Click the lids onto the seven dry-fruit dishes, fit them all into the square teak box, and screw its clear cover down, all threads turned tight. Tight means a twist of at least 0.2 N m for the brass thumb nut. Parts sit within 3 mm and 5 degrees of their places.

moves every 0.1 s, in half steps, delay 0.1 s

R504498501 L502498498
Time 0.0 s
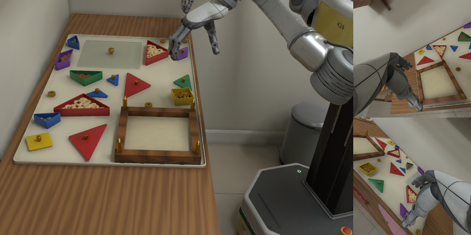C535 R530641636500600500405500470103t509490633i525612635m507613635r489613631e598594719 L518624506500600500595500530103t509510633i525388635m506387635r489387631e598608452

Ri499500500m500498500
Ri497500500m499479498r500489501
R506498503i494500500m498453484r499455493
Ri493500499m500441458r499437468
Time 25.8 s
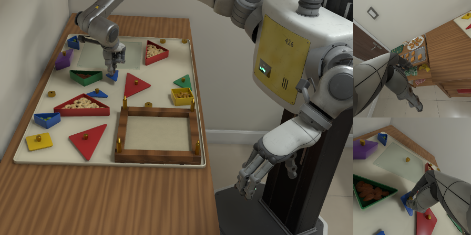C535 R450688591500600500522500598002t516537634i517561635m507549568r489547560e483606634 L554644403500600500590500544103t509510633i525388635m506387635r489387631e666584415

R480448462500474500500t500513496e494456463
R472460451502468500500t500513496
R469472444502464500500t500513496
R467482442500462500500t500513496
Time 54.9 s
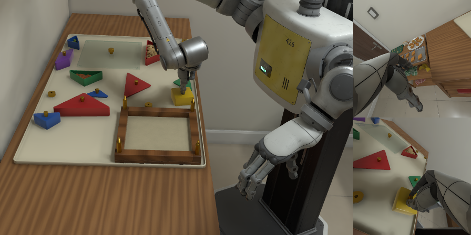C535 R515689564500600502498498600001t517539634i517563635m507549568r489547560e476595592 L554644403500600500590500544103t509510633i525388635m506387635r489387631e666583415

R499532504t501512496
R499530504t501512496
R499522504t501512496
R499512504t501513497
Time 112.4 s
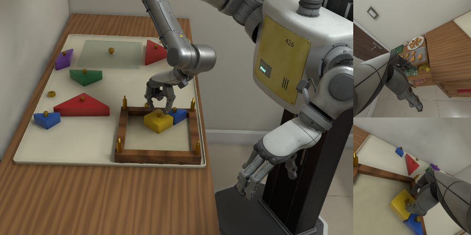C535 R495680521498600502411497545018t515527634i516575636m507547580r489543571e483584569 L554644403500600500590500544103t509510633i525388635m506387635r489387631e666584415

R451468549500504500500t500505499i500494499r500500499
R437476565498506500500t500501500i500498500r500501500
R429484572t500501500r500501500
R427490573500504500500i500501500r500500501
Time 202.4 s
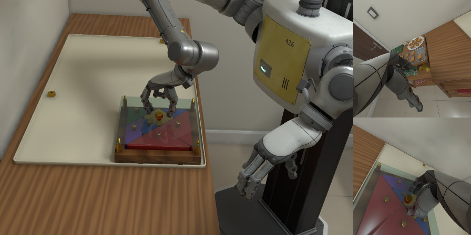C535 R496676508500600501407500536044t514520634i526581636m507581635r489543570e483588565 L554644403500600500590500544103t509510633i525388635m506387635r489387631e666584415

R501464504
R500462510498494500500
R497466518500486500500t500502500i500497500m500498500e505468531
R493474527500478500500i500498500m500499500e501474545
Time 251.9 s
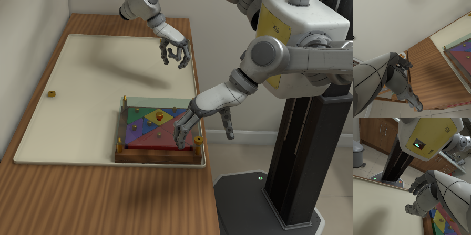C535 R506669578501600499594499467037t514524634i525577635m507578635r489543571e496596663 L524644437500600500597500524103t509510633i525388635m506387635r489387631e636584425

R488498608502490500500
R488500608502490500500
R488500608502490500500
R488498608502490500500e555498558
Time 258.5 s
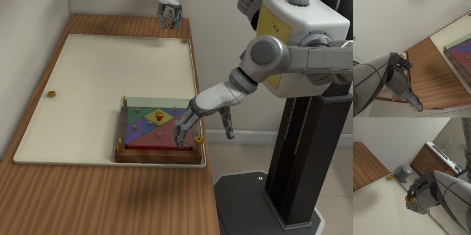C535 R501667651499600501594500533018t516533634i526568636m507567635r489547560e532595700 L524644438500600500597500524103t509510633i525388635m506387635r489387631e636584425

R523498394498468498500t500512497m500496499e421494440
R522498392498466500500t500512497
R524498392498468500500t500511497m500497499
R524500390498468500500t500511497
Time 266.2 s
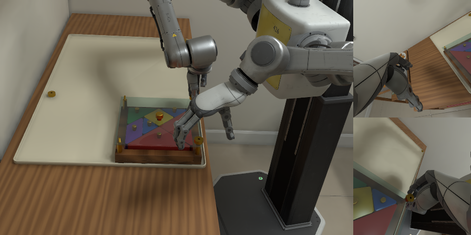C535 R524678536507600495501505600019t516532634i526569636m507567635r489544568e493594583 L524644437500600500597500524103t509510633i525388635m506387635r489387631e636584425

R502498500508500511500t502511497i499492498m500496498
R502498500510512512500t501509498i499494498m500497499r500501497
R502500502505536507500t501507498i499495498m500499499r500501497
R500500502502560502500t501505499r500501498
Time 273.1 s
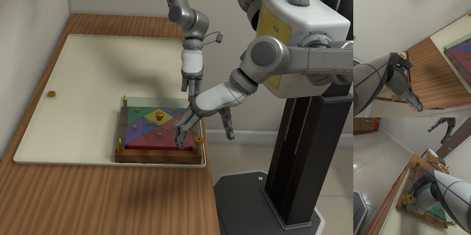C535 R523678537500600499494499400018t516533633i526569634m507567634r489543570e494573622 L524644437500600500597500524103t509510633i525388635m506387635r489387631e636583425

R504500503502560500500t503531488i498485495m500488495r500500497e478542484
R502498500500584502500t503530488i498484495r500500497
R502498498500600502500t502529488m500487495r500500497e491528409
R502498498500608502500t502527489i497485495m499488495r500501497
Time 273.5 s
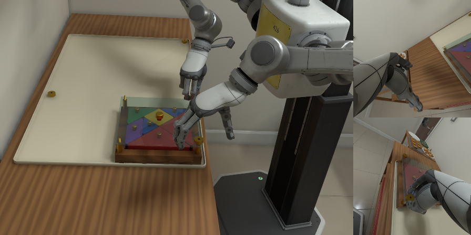C535 R523678537500600500447500415017t516535633i526568635m507567634r489543566e490580618 L524644437500600500597500524103t509510633i525388635m506387635r489387631e636584425

R502498498500608502500t502525491i497487496m499491496r500501497e515514373
R500498500500608502500t501521493i498490497m500493497r500501497
R500498500502608502500t501519494i498491497m500494498
R500500500502608502500t500517495i499492498m500496499r500501498
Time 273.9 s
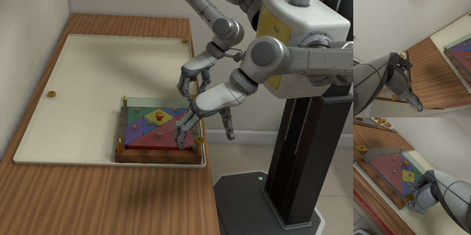C535 R523678537500600499402500480017t516534634i526568635m507566634r489545562e492584594 L524644437500600500597500524103t509510633i525388635m506387635r489387631e636584425

R502500502502608502500t500515495i499494498e529508424
R502500502502610502500t500514495m500497498r500502499e530494438
R500500502502610502500t500514496e528488454
R500498502500608500500t500515496i498493498m500496498
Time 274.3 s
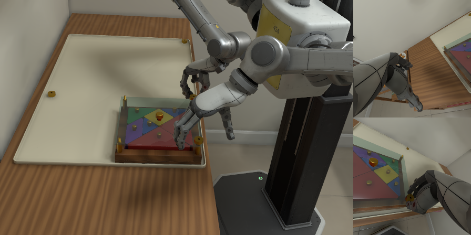C535 R524678537499600500418499557018t516533633i526568635m506567634r489546560e497587578 L524644437500600500597500524103t509510633i525388635m506387635r489387631e636584425

R500498502500608500500t501521493i498490497m500493497e493524495
R497500504500608500500t501523492i498488496m500491497
R499500504500608500500t501523492m500492497
R499498504500608500500t501523492
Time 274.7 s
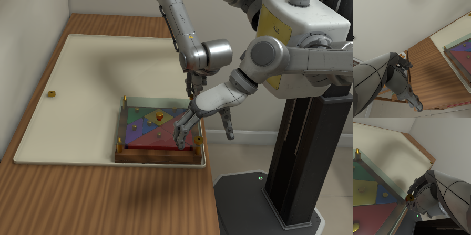C535 R524678536500600501485499599017t516534634i526568635m507566634r489547560e497590576 L524644437500600500597500524103t509510633i525388635m506387635r489387631e636584425

R499498504500608500500t500522493i498489497e470526546
R499500504500608500500t500521493i498490497m500493498
R499500504498608500500t500520493i498491497m500494498e464532573
R499500506498608498500t500518494i498491497m500495498
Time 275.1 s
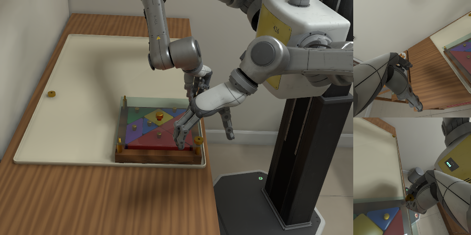C535 R523678536499600501561500579017t516534634i526568635m507566634r489547560e491596586 L524644437500600500597500524103t509510633i525388635m506387635r489387631e636584425

R501500506498608498500t499517495
R501500504500608500500t499517495i499492498
R501500504500608500500t499517495
R501500504498608498500t499517495m500496499
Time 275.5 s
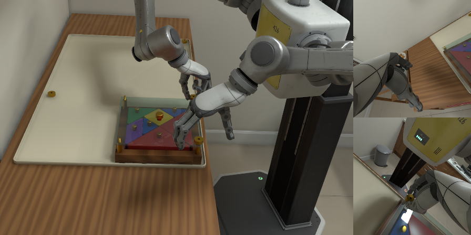C535 R523678536499600501599500510018t516533634i526568635m507566634r489547560e485599605 L524644437500600500597500524103t509510633i525388635m506387635r489387631e636583425

R501500504498608498500t499516495i498493498
R501500504498608500500t499516495e516454578
R503500505498604500500t499515496
R503500505498588500500t499515496
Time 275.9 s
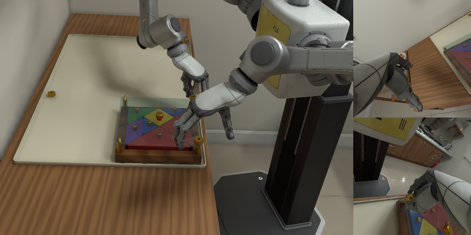C535 R523678537500600500576500435018t516533634i525568635m507567634r489547560e486593624 L524644437500600500597500524103t509510633i525388635m506387635r489387631e636584425

R501500504498564500500t499510497i500495499m500497499
R502498502498532500500t500503500i500499500m500499500
R504498503t500500499i500501500m500501500
R504498503500502500500t500500499
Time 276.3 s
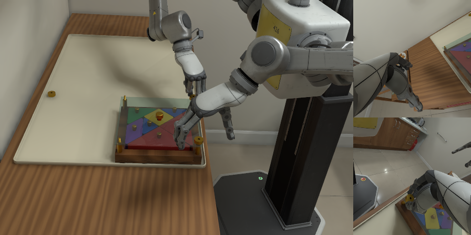C535 R523678536500600499546499411020t515532634i526569635m507567635r489547560e491581627 L524644437500600500597500524103t509510633i525388635m506387635r489387631e636584425

Rt500500499i500501500m500501500
Rt500499500i500501500m500501500
Rt500497500i500504500m500504500
Rt499494500i500506500m500509500r500498504
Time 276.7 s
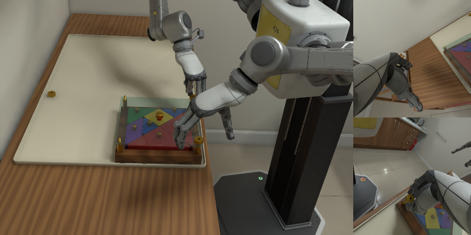C535 R523678537500600500546500411023t515530634i526570635m507569635r489547560e491580627 L524644437500600500597500524103t509510633i525388635m506387635r489387631e636584425

Rm500507500r500499506
Rr500499506
R500494502t500499500r500499506
R501482504r500498505
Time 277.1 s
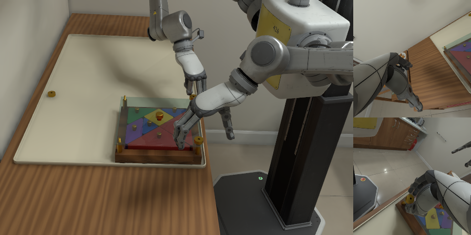C535 R523678537500600500546500411035t514525634i526576635m507576635r489545566e491580627 L524644437500600500597500524103t509510633i525388635m506387635r489387631e636584425

R501474504500492500500
R501484504500468500500
R502496502500440500500r500500501
R500500500500416500500
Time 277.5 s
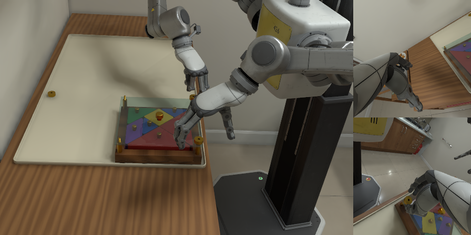C535 R524674537500600500560500420035t514525634i526576635m507576635r489543571e491582629 L524644437500600500597500524103t509510633i525388635m506387635r489387631e636584425

R500498500500400500500
R502498500500394498500
R504498501500392498500
R502500500502390500500
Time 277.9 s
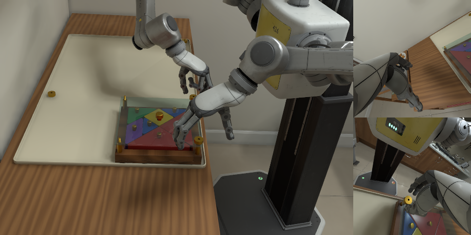C535 R523674537501600499599499483035t514525634i526576635m507576635r489544571e485596619 L524644437500600500597500524103t509510633i525388635m506387635r489387631e636584425

R502500502502392502500
R502498500502392502500e519496396
R502498502502392502500
R504500503502392502500
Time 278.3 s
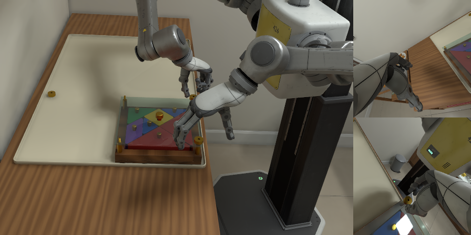C535 R523674537501600500580499560035t514525634i526576635m507576635r489544571e486599599 L524644437500600500597500524103t509510633i525388635m506387635r489387631e636584425

R504500501502392502500
R502498502502392502500e533476434
R502498502500392502500e540456444
R502498502500392502500e544438455
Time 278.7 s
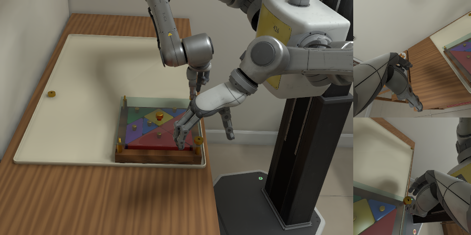C535 R523675537501600500511500599035t514525634i526576635m507576635r489544571e492595583 L524644437500600500597500524103t509510633i525388635m506387635r489387631e636584425

R502498502500392502500
R502498502500392502500
R502498502500392502500e518462499
R502498502500392502500
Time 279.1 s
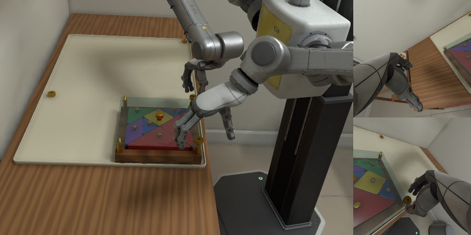C535 R523675537501600500435500576035t514525634i526576635m507576635r489544571e499585577 L524644437500600500597500524103t509510633i525388635m506387635r489387631e636584425

R502498502500394502500
R501498504500394502500
R501498504498392500500e478488569
R502498502498394500500
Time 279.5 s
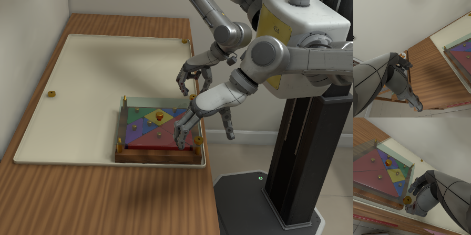C535 R523675537499600501400499503035t514525634i526576635m507576635r489544571e499578583 L524644437500600500597500524103t509510633i525388635m506387635r489387631e636584425

R501498504498394500500
R501498504500394500500
R501498504500394500500e481500627
R502500502498392498500e494496621
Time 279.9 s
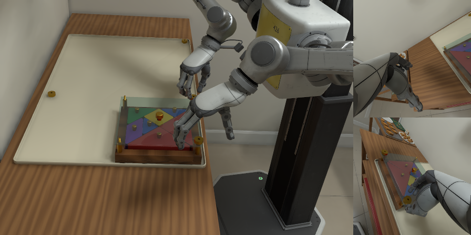C535 R523675537499600501429500430035t514525634i526576635m507576635r489544571e493577605 L524644437500600500597500524103t509510633i525388635m506387635r489387631e636584425

R501500504499398496500
R501498504499414496500
R500500500496438497500t500501500i500498500m500499500e520464511
R497512495496470497500t501505500i500495500m500495500
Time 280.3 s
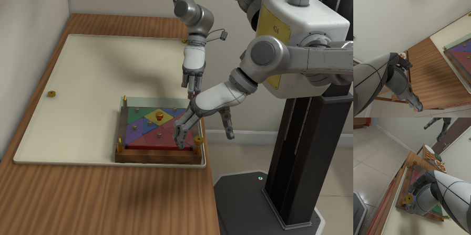C535 R524675537499600501492501400035t514525634i526576635m507576635r489544571e494573623 L524644437500600500597500524103t509510633i525388635m506387635r489387631e636584425

R498522498t501508500m500496500
R500516502t501503500i500495500m500496500
Rt500503500i500495500m500496500
Rt500498500
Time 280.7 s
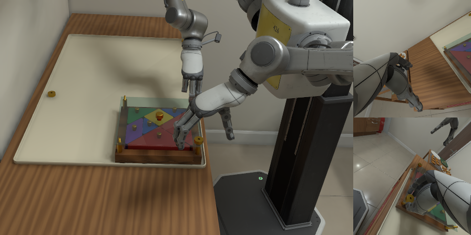C535 R523678537500600500499500400024t515530634i526570635m507572635r489544571e494573622 L524644437500600500597500524103t509510633i525388635m506387635r489387631e636584425

Rt499500500i500499500m500501500
Rt501513497i499493498m500495498r500500498
R503500505500508500500t502519495i499491497m500493497r500500497
R503502505500532500500t501517495r500500497
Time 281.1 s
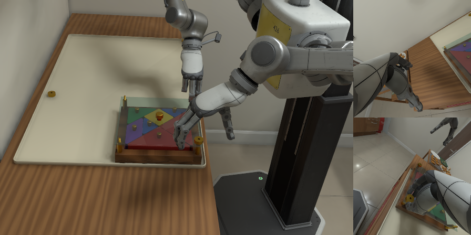C535 R523678537500600500498500400020t516532634i526568635m507569634r489544570e494573622 L524644437500600500597500524103t509510633i525388635m506387635r489387631e636584425

R503502505500558500500t501518494i498490496m499492497r500500497
R502500502500584502500t501519494i498489497m499491497r500500497e477546458
R502498500500602502500t501521493i497487496m499490496r500500497
R502498500500608502500t502523492i497485495m500490496r500500497e499520384
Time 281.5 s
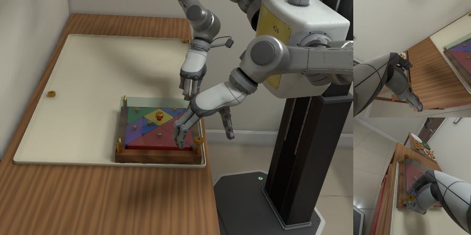C535 R523678537500600500451500413017t516534633i526568635m506567634r489544566e490582620 L524644437500600500597500524103t509510633i525388635m506387635r489387631e636584425

R502500500500608502500t502525491m500490496r500501497
R502500500502608502500t502524491r500501497
R502500502502610502500t501522492i498487496m500492497r500501497e522522388
R502500502502608502500t501520493i498489496m500493497r500501498
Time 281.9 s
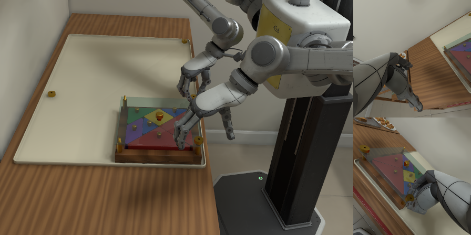C535 R523678537500600499403500476017t516533633i526567635m506567634r489545563e491586596 L524644437500600500597500524103t509510633i525388635m506387635r489387631e636584425

R502500502502608502500t501518494i498490497m500494498e531502420
R500500502502608500500t500516495i498491497m500495498r500502499e539476433
R500498502502608500500t500516495e528488454
R499498504500608502500t500515495
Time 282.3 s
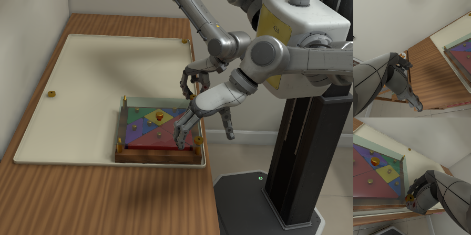C535 R523678537500600500416500554017t516533633i526567635m506567634r489546561e497586578 L524644437500600500597500524103t509510633i525388635m506387635r489387631e636584425

R499500504500608500500t500515495i498492497
R499500504500608500500t500516495i498492497
R501500504500608500500t500518495i498491497e479532519
R501500504500608500500t501521493i498490497m500493497
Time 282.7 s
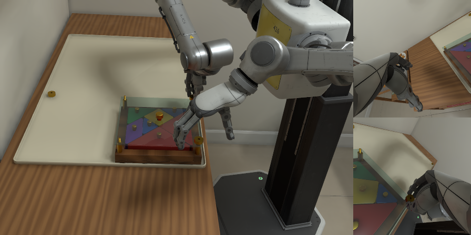C535 R523678537499600500482500598018t516532633i526566635m506566634r489547560e496592577 L524644437500600500597500524103t509510633i525388635m506387635r489387631e636584425

R499498504500608498500t501522493i498489497
R499498504500608498500t501522492m500492497
R501500504500608500500t501522493m500493497
R501500504500608500500t500520494
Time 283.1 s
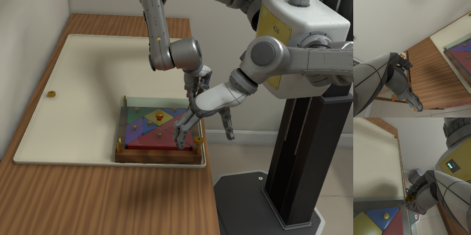C535 R523678536500600501559499581017t516533633i526566635m506567634r489547560e490598586 L524644437500600500597500524103t509510633i525388635m506387635r489387631e636584425

R501500504498608500500t500519495i498490497m500494498
R501500504498608500500t500517495i498491497m500495498
R501500504498610498500t499516495i498492497
R501500504498610498500t499514496i499493498m500496499
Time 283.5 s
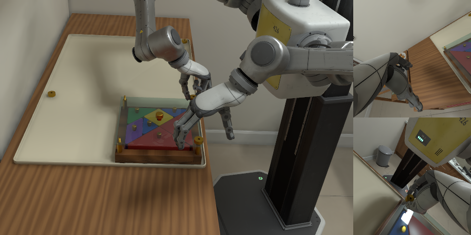C535 R523678537500600501599500513017t516533634i526566635m506567634r489547560e485600605 L524644437500600500597500524103t509510633i525388635m506387635r489387631e636584425

R501500504498608500500t499513496m501497499
R501500504498608500500t499512497
R501500504498602500500t499512497
R503500505498586500500t499511497
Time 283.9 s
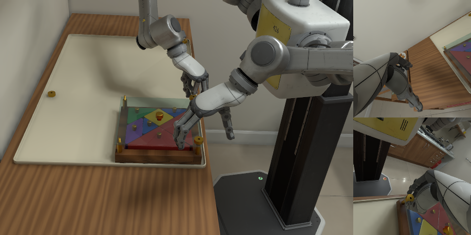C535 R523678537500600501578501437018t516533634i526567635m507568635r489547560e485595624 L524644437500600500597500524103t509510633i525388635m506387635r489387631e636584425

R503500505496564499500t499507498i499495499m500497499
R503498505498534500500t500502500i500499500m500499500
Rt500499500i500501500m500501500
hold
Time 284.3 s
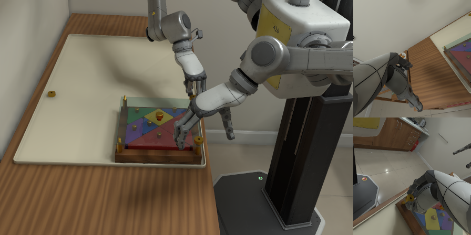C535 R523678537500600500548500412019t516532634i527567636m507568635r489547560e490583628 L524644437500600500597500524103t509510633i525388635m506387635r489387631e636584425

Ri500501500m500501500
R502498502t500499500i500501500m500501500
Rt499497500i500504500m500504500
Rt499494500i499509500m500507500r500498504
Ri499508500m500507500r500499505
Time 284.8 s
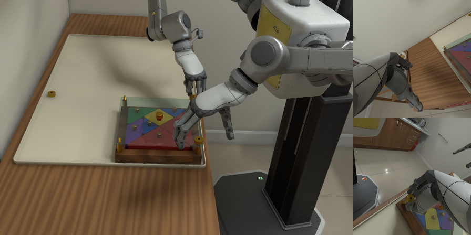C535 R523678537500600500548500412025t515530634i527570636m507572635r489547560e490582628 L524644437500600500597500524103t509510633i525388635m506387635r489387631e636584425

Ri499504500m500503500r500499506
R502496502r500499506
R502484502r500499505
R502474500500494500500r500498504
